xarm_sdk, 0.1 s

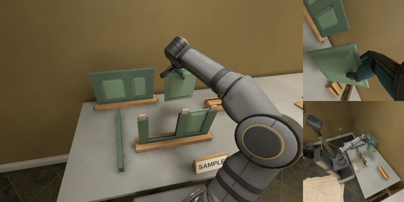R 538 -86 320, 2 -49 -87, 100 -1 3, 9, tips 13 27 105, 19 48 106, 4 49 105. Base. Camera 27 149 661, 73 -13 -67, -18 -98 0
arm.set_servo_cartesian([538.0, -85.9, 320.0, 178.0, 29.1, 88.3])
arm.set_gripper_position(98)
arm.move_thumb(13.0, 26.7, 104.9)
arm.move_index(18.8, 47.8, 106.5)
arm.move_middle(3.6, 49.4, 105.2)
base.move(0.0, 0.0, 0.0)

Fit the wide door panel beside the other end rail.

arm.set_servo_cartesian([493.4, -48.4, 353.5, 178.5, 28.8, 88.2])
arm.set_gripper_position(0)
arm.move_thumb(15.3, 41.6, 100.0)
arm.move_index(16.8, 35.8, 101.5)
arm.move_middle(3.7, 45.8, 103.6)
base.move(-0.1, 0.3, 0.0)
